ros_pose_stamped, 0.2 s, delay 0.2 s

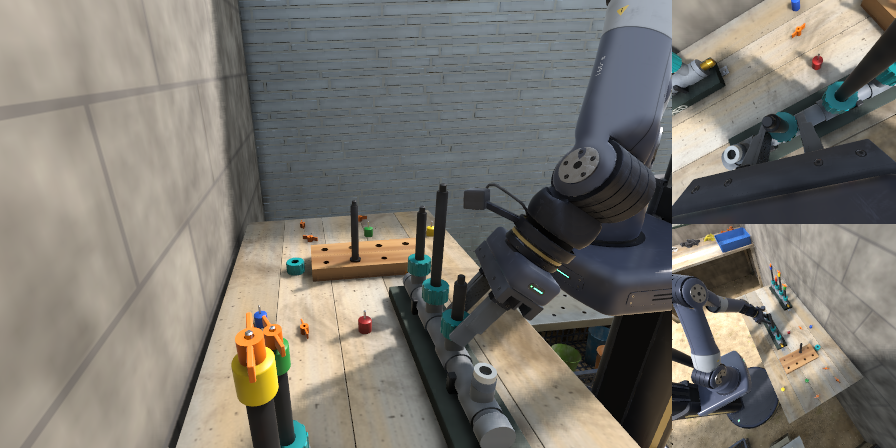R 448 264 95, 54 -13 -83, -23 -97 0, 38. Base. Camera 628 636 401, -7 -92 -39, -99 10 -4
pose: {position: {x: 0.4477, y: 0.2644, z: 0.0947}, orientation: {x: 0.950, y: -0.109, z: 0.289, w: 0.034}}
gripper: {position: 0.0376}
base: {forward: 0.0000, left: 0.0000, turn_left: 0.000}

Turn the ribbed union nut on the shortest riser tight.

pose: {position: {x: 0.4492, y: 0.2649, z: 0.0949}, orientation: {x: 0.890, y: -0.351, z: 0.271, w: 0.107}}
gripper: {position: 0.0282}
